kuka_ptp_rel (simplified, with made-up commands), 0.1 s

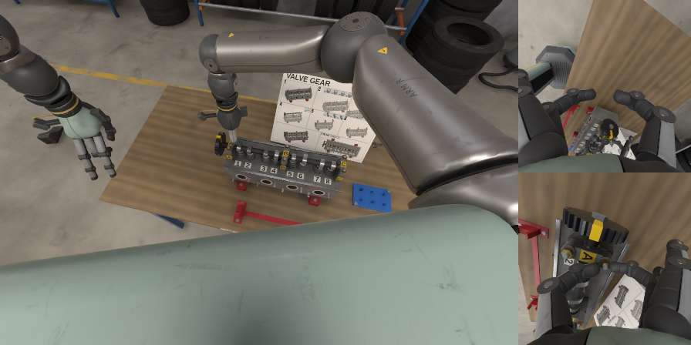R joints 89 0 -107 67 -74 6 154, 564 29 187, -1 0 -100, 100 7 -1, 12, tips 0 -16 128, 23 91 138, 0 14 131, -23 85 142. L joints 119 59 -126 107 -76 11 -43, 495 372 298, 0 1 -100, 100 4 0, 23, tips 0 21 129, 23 -103 129, 0 -19 131, -23 -102 129. Torso joints 856. Base. Camera 118 -6 781, 44 -6 -90, -13 -99 0

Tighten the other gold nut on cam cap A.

R: GRIP(19.2)
R: SET_middle({middle_x 0.0, middle_y 1.0, middle_z 0.0})
L: GRIP(23.0)
